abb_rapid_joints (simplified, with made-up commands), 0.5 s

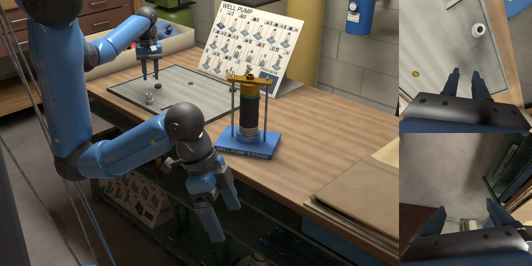R joints 54 -7 133 2 -105 -5, 293 -494 155, 24 -27 -93, 75 66 0, 94. L joints 28 24 81 0 -105 41, 521 449 79, 0 0 -100, -93 36 0, 32. Torso joints 707. Base. Camera -105 -1170 794, 40 78 -49, 89 -46 -2
T_ROB_R: MoveAbsJ [54.0,-7.2,133.1,2.1,-104.7,-4.6], v10, fine, tool0;
T_ROB_R: g_MoveTo 94.0;
T_ROB_L: MoveAbsJ [27.8,24.0,81.2,-0.1,-105.0,40.8], v10, fine, tool0;
T_ROB_L: g_MoveTo 31.7;
Set_torso [707.4];
Set_base [0.0,0.0,0.0];

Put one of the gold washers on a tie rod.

T_ROB_R: MoveAbsJ [53.9,-7.2,133.1,2.1,-104.7,-4.6], v10, fine, tool0;
T_ROB_L: MoveAbsJ [30.2,24.8,78.5,0.0,-103.2,39.1], v50, fine, tool0;
Set_base [-0.1,-0.1,0.0];
